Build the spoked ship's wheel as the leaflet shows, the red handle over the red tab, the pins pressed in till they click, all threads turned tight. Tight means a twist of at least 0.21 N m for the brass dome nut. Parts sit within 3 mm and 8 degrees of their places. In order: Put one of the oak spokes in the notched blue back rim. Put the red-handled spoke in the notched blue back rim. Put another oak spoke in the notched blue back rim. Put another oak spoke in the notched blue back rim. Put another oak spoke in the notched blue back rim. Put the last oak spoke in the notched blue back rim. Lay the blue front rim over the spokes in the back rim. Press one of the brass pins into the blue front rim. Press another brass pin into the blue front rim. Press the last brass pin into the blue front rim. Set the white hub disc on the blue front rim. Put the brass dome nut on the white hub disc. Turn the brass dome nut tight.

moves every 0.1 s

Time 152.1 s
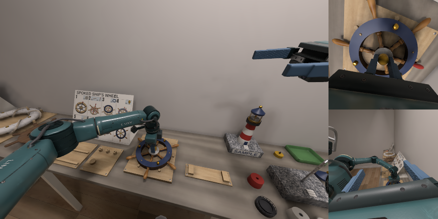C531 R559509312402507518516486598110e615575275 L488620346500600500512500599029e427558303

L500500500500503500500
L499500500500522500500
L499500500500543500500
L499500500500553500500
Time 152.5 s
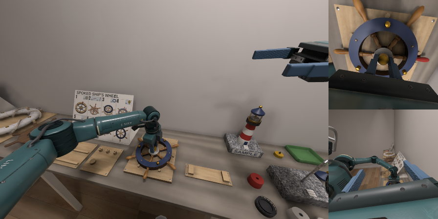C531 R559509312402507518516486598110e615575275 L488621346500600500534500594029e426558303

L500500500500554500500
L500500500500554500500
L500500500500555500500
L500500500500555500500
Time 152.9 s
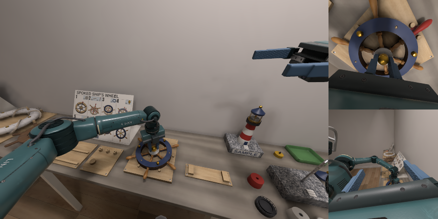C531 R559509312402507518516486598110e615575275 L488621346500600500591500542029e427557303

L500500500501554500500
L500500500501555500500
L500500500500554499500
L500500500500555500500
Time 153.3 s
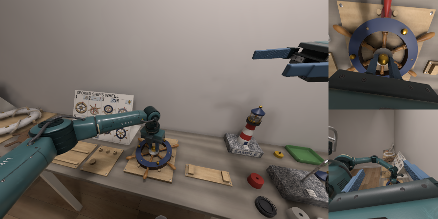C531 R559509312402507518516486598110e615575275 L488621346500600500589500454029e427556303

L500500500500555499500
L500500500500554499500
L500500500500554499500
L500500500500554499500
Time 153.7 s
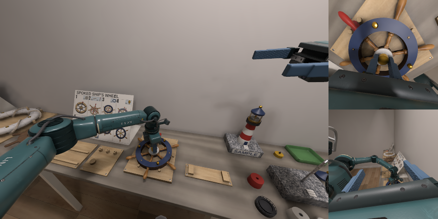C531 R559509312402507518516486598110e615575275 L487621346500600500528500404029e427555304

L500500500500555499500
L500500500500555500500
L500500500500554500500
L500500500500554499500
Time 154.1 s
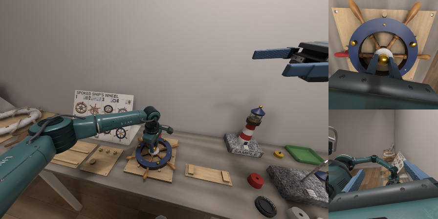C531 R559509312402507518516486598110e615575275 L487621346500600500450500413029e427555304

L500500500500555500500
L500500500500554500500
L500500500500555499500
L500500500500555499500
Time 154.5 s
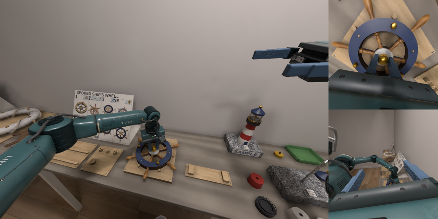C531 R559509312402507518516486598110e615575275 L488621346500600500403500476029e427554304

L500500500500554499500
L500500500501554499500
L500500500500552499500
L500500500500533499500
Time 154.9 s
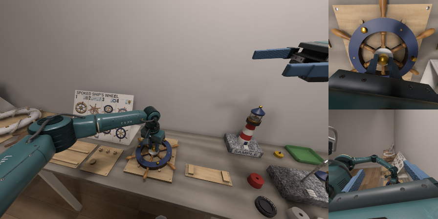C531 R559509312402507518516486598110e615575275 L487621346500600500415500552029e427554304

hold
hold
hold
L500500500500501500510
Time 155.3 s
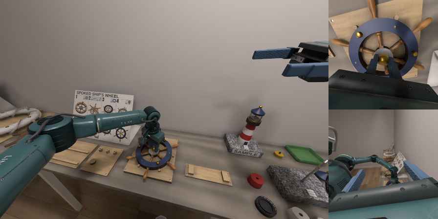C531 R559509312402507518516486598110e615575275 L488621346500600500420500561029e427554304

L500500500500501500508
hold
hold
L500500500500487500500
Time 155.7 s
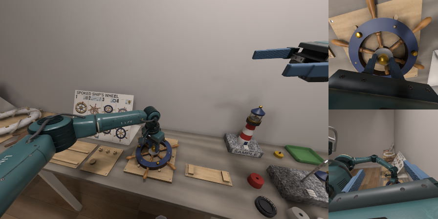C531 R559509312402507518516486598110e615575275 L488621346500600500420500560037e427554304

L500500500500466500500
L500500500500451500500e500499500
L500501500500446500500
L500500500500446500500
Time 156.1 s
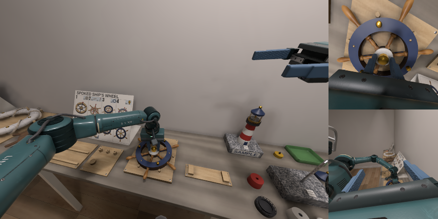C530 R556508315402507518517486598110e612574277 L485620349500600500400500494037e424553307

L500500500500446500500
L500500500500445500500
L500501500500445500500
L500500500500446500500
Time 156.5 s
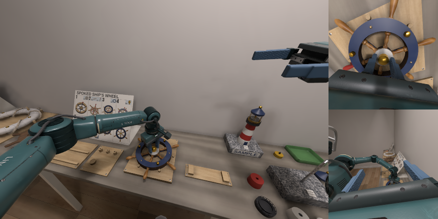C530 R556508315402507518517486598110e612574277 L485620349500600500435500424037e424554307

L500500500500446500500
L500500500500445500500e501498501
L500500500500445500500
L500499500500446500500
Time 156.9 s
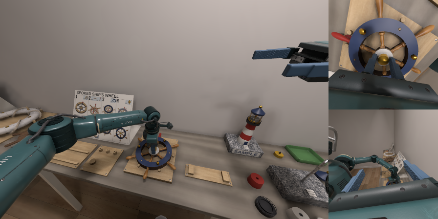C531 R559509312402507518516486598110e615575275 L488621346500600500511500401037e427554304

L500500500500446500500
L500501500500446500500
L500500500500446500500
L500500500500446500500
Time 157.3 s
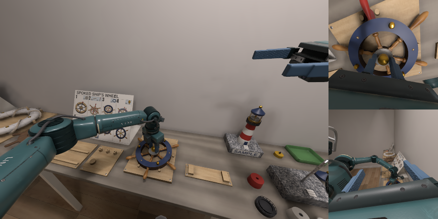C531 R559509312402507518516486598110e615575275 L487621346500600500579500439037e427555304

L500500500500445500500
L500500500500446500500
L500500500500446500500
L500500500500446500500
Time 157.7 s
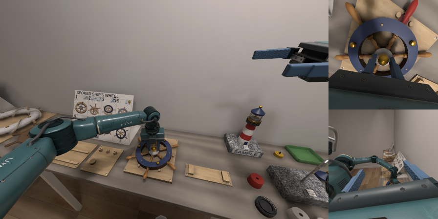C531 R559509312402507518516486598110e615575275 L488621346500600500599500514037e427556303

L500500500499445500500
L500500500499446500500
L500500500500446500500
L500500500500445500500
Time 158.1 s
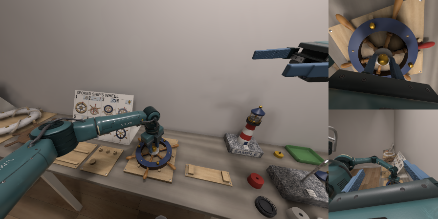C531 R559509312402507518516486598110e615575275 L487621346500600500558500581037e427558303

L500500500500445500500
L500500500500458501500
L500500500500480500500
L500500500500494500500
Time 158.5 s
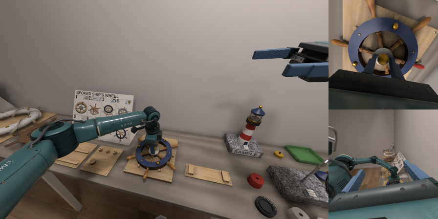C531 R559509312402507518516486598110e615575275 L487621346500600500513499599037e427559303

hold
L500500500499501500464
hold
L500500500500500500500
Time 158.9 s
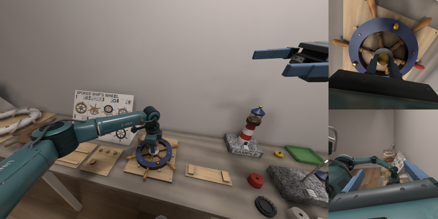C531 R559509312402507518516486598110e615575275 L487621346500600500513500599029e427559303

hold
L500500500500512500500
L500500500500534500500
L500500500501549500500
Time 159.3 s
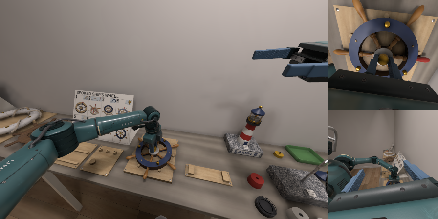C531 R559509312402507518516486598110e615575275 L487621346500600500544500590029e427558303

L500500500501554500500
L500500500500554500500
L500500500500555499500
L500500500500555499500
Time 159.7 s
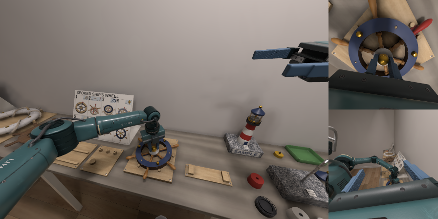C531 R559509312402507518516486598110e615575275 L487621346500600500595500531029e427557303

L500500500500555499500
L500500500501555499500
L500500500500555499500
L500500500500555499500
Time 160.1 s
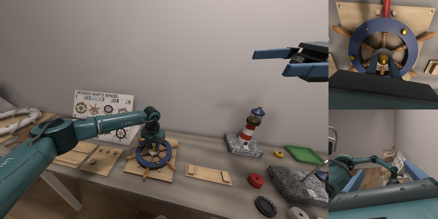C531 R559509312402507518516486598110e615575275 L488621346500600500588500452029e427556303

L500500500500554499500
L500500500500554499500
L500500500500554499500
L500500500500555500500
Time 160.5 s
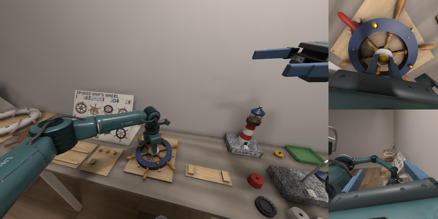C531 R559509312402507518516486598110e615575275 L488621346500600500536500407029e427556304

L500500500500555500500
L500500500500555499500
L500500500500555500500
L500500500500555500500
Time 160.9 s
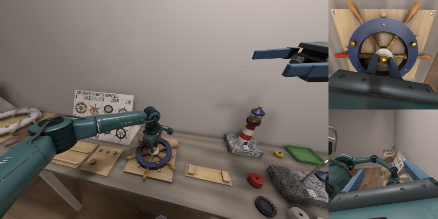C531 R559509312402507518516486598110e615575275 L488621346500600500457500409029e427555304

L500500500500555500500
L500500500500555500500
L500500500500554500500
L500500500500554500500
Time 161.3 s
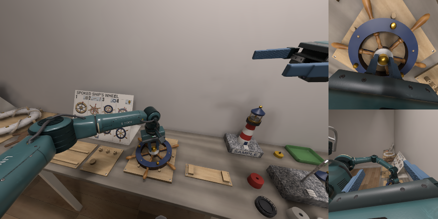C531 R559509312402507518516486598110e615575275 L488621346500600500402500478029e427555304

L500500500500555499500
L500500500500555499500
L500500500500554500500
L500500500500542500500
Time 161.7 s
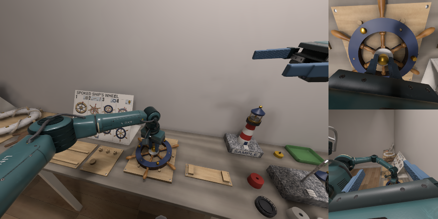C531 R559509312402507518516486598110e615575275 L487621346500600500411500546029e427554304

L500500500500521499500
L500500500500506500500
hold
hold
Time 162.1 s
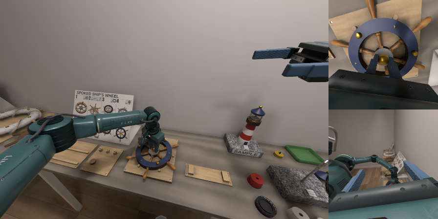C531 R559509312402507518516486598110e615575275 L487621346500600500422500562029e427554304

L500500500500500500510
L500500500500500500508
hold
hold
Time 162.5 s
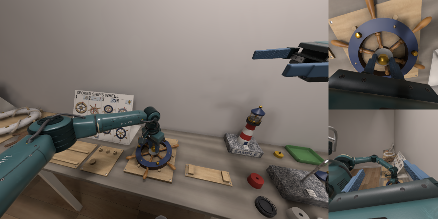C531 R559509312402507518516486598110e615575275 L487621346500600500422500562037e427554304

L500500500500488500500
L500500500500466500500
L500500500500451500500e500498500
L500500500500446500500
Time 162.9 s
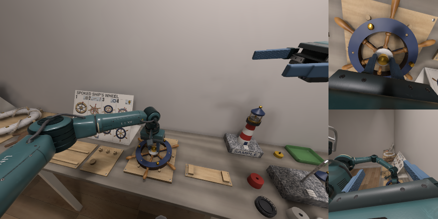C531 R559509312402507518516486598110e615575274 L487621346500600500401500515037e427554304

L500500500500446500500
L500501500500446500500
L500500500500445500500
L500500500500445500500
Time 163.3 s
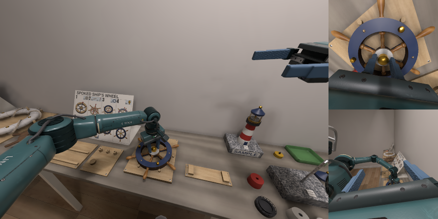C530 R556508315402507518517486598110e612574277 L485620349500600500421500439037e424553307

L500500500500446500500
L500500500500446500500
L500500500500446500500
L500500500500445500500
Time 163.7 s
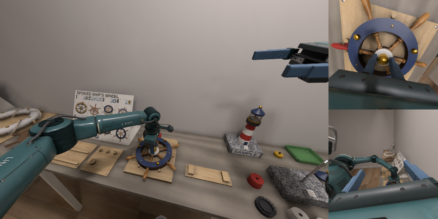C530 R556508315402507518517486598110e612574277 L485620349500600500488500401037e424554307

L500500500500445500500
L500500500500446500500e501499501
L500500500500446500500
L500500501500446500500
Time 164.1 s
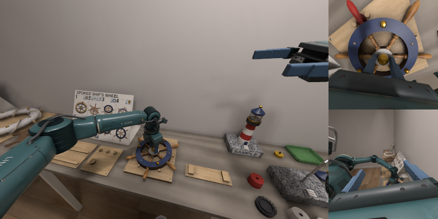C531 R559509312402507518516486598110e615575275 L488621346500600500556500417037e427555304

L500500500500446500500
L500500500500446500500
L500500500500445500500
L500500500500445500500
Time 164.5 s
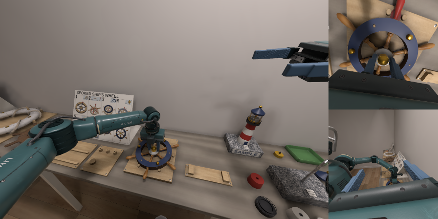C531 R559509312402507518516486598110e615575275 L488621346500600500600500493037e427556303

L500500500500446500500
L500500500500446500500
L500500500499445500500
L500500500499445500500
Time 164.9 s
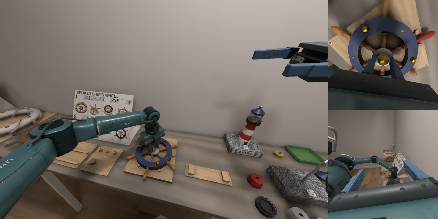C531 R559509312402507518516486598110e615575275 L487621346500600500581500559037e427557303

L500500500500446500500
L500500500500446501500
L500500500500457500500
L500500500500479500500
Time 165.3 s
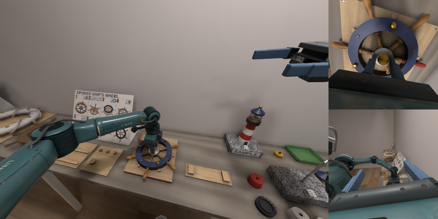C531 R559509312402507518516486598110e615575275 L488621346500600500519500598037e427559303

hold
hold
L500500500500500500464
hold
hold
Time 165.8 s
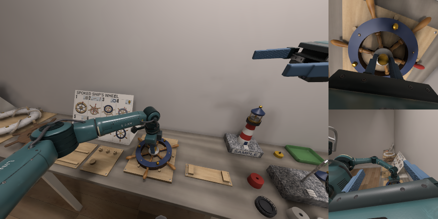C531 R559509312402507518516486598110e615575275 L487621346500600500514500599029e427559303

hold
hold
hold
L500500500500513500500
L500500500500534500500
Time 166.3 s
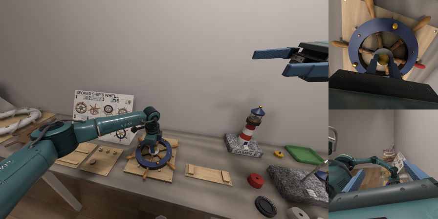C531 R559509312402507518516486598110e615575275 L487621346500600500521500598029e427559303

L500500500500548500500
L500500500500553500500
L500500500500555500500
L500500500500555500500
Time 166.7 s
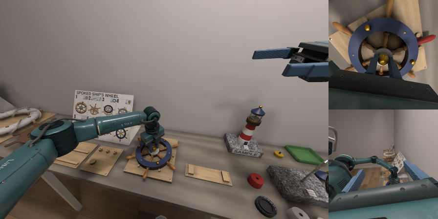C531 R559509312402507518516486598110e615575275 L487621346500600500582500557029e427558303

L500500500500554500500
L500500500500555500500
L500500500500554499500
L500500500500555499500
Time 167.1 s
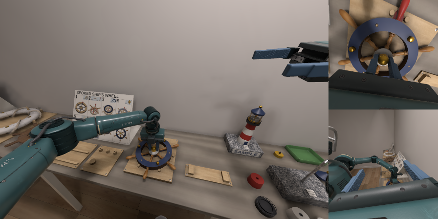C531 R559509312402507518516486598110e615575275 L487621346500600500598500480029e427557303

L500500500500554500500
L500500500500554499500
L500500500500555499500
L500500500500555500500
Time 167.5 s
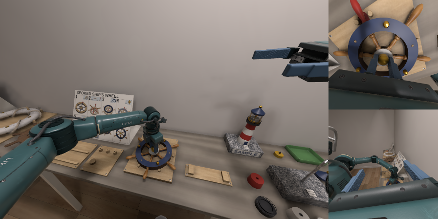C531 R559509312402507518516486598110e615575275 L488621346500600500553500415029e427556304

L500500500500554500500
L500500500500554499500
L500500500500554499500
L500500500500555500500
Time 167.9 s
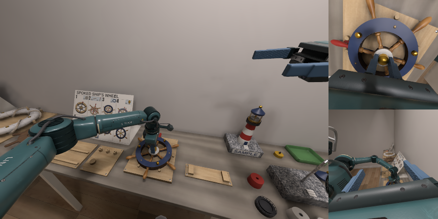C531 R559509312402507518516486598110e615575275 L488621346500600500486500401029e427555304

L500500500500554500500
L500500500500554500500
L500500500500554500500
L500500500500555499500
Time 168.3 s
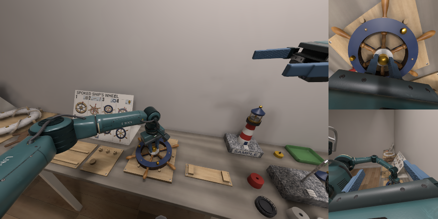C531 R559509312402507518516486598110e615575275 L488621346500600500413500450029e427555304

L500500500500554499500
L500500500500554499500
L500500500500554499500
L500500500500554499500
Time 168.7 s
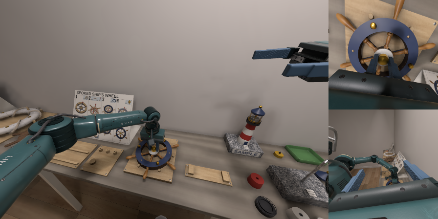C531 R559509312402507518516486598110e615575275 L487621346500600500404500528029e427554304

L500500500500542499500
L500500500500522499500
hold
hold
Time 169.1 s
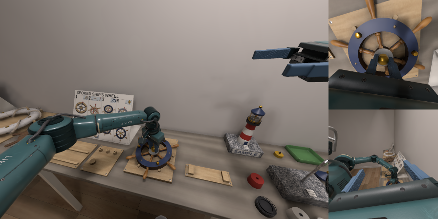C531 R559509312402507518516486598110e615575275 L487621346500600500422500562029e427554304

L500500500500499500510
L500500500500499500508
hold
hold
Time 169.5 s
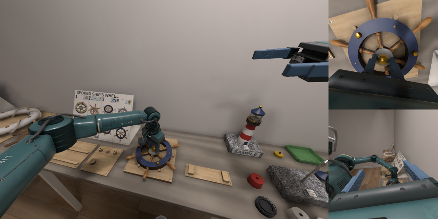C531 R559509312402507518516486598110e615575275 L487621346499600500421500562037e427554304

L500500500500497499500
L500500500500478500500e500498500
L500500500500457500500
L501500500500447500500
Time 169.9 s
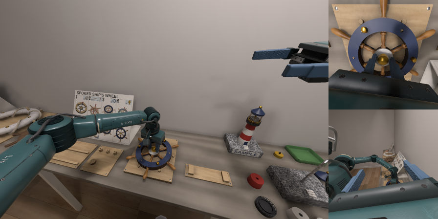C530 R556508315402507518517486598110e612574277 L485620349500600500406500534037e424553307

L500501500500446500500
L500500500500446500500
L500500500500446500500
L500500500500446500500
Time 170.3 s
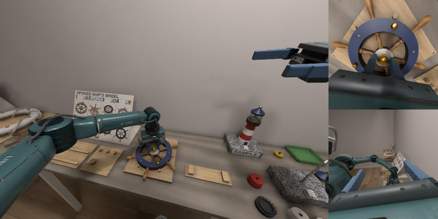C530 R556508315402507518517486598110e612574277 L485620349500600500410500457037e424553307

L500500500499445500500
L500500500499446500500
L500500500500446500500e499497500
L500500500500446500500
